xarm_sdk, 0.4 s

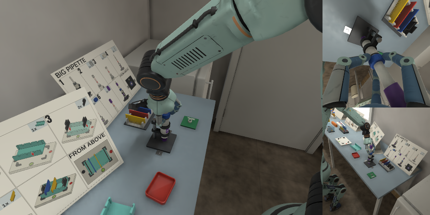R 374 -263 153, 0 -46 -89, 0 -89 46, 34, tips 0 -23 146, 22 12 146, -23 13 146. Camera 246 235 574, 22 -77 -61, -96 -28 1
arm.set_servo_cartesian([374.3, -263.4, 153.1, 152.6, -0.2, 0.3])
arm.set_gripper_position(202)
arm.move_thumb(0.0, -23.5, 145.6)
arm.move_index(22.0, 11.7, 145.7)
arm.move_middle(-22.9, 12.7, 146.1)

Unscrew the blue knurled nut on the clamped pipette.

arm.set_servo_cartesian([371.3, -264.6, 153.3, 153.2, 0.0, 36.1])
arm.set_gripper_position(114)
arm.move_thumb(0.0, -10.1, 140.3)
arm.move_index(3.8, 2.2, 136.8)
arm.move_middle(-2.1, 2.9, 137.1)
